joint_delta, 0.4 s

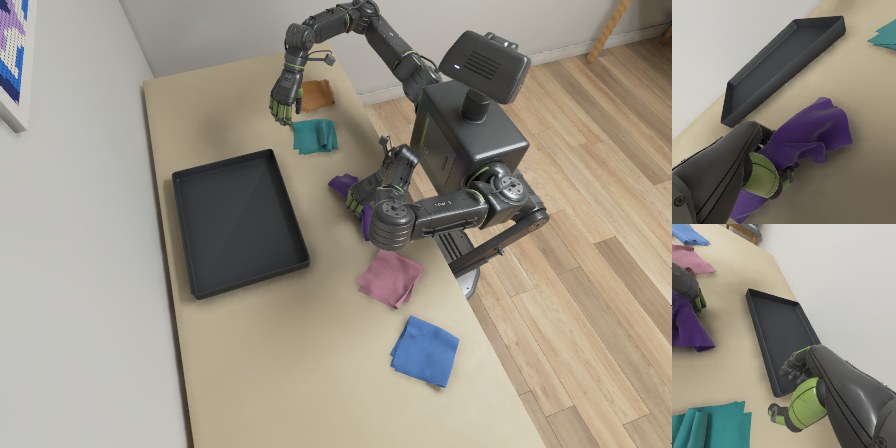R joints 132 75 -113 110 113 -66 -11, 430 -291 949, -1 1 -100, 71 71 0, 41, tips 15 19 124, 21 75 125, 4 75 125, -12 76 122, -28 78 109. L joints 103 6 -105 136 60 -94 130, 303 -18 793, 1 -1 -100, -100 3 -1, 12, tips 16 -39 121, 21 -65 124, 4 -68 124, -13 -67 122, -28 -69 109. Torso joints 258. Base. Camera 619 626 1835, -18 -49 -85, -94 33 0

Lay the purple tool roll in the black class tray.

R500500500500500500500501t500500500i500500500m500500500r500500500l500500500 L499500500500500501500505t499506503i500499501m500500501r500503500l501504500 B500500500
